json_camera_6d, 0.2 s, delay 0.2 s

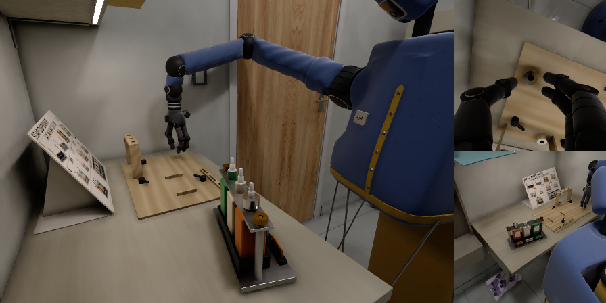R -238 -23 1147, -1 95 31, 71 22 -67, 48, tips 0 -36 177, 15 35 178, -15 34 178. Base. Camera 401, 0 -95 -31
{"arm": {"position": [-0.238, -0.023, 1.147], "rotation": [0.707, -0.211, 0.674, 0.707, 0.225, -0.671], "gripper": 0.048, "thumb": [0.000, -0.036, 0.177], "index": [0.015, 0.035, 0.178], "middle": [-0.015, 0.034, 0.178]}, "base": [0.000, 0.000, 0.000]}

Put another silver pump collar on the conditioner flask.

{"arm": {"position": [-0.239, -0.021, 1.148], "rotation": [0.708, -0.211, 0.674, 0.707, 0.225, -0.671], "gripper": 0.047, "thumb": [0.000, -0.034, 0.177], "index": [0.015, 0.033, 0.178], "middle": [-0.015, 0.033, 0.178]}, "base": [0.000, 0.000, 0.000]}
